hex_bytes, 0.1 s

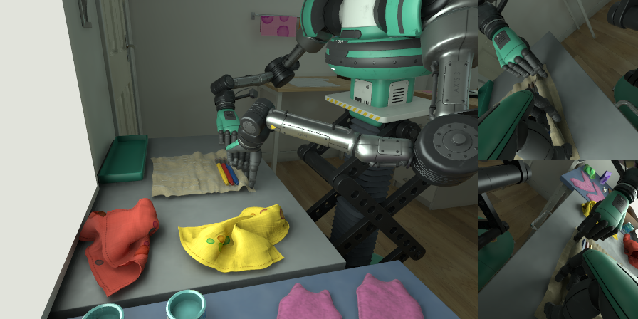R -7 345 869, 0 100 1, 28 1 -96, 21, tips 15 21 125, 16 72 126, 6 43 74, -10 41 66, -21 39 60. L 32 346 689, 1 100 0, 24 0 -97, 22, tips 15 -21 124, 15 -72 125, 7 -43 74, -10 -40 66, -22 -39 60. Base. Camera 1089, 1 39 92, 100 -2 0

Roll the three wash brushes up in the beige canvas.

7F9801801800800800C748008008008008008008008008008008008008008008007F27FB803800800800C68800800800800800800800800800800800800800800800800800800
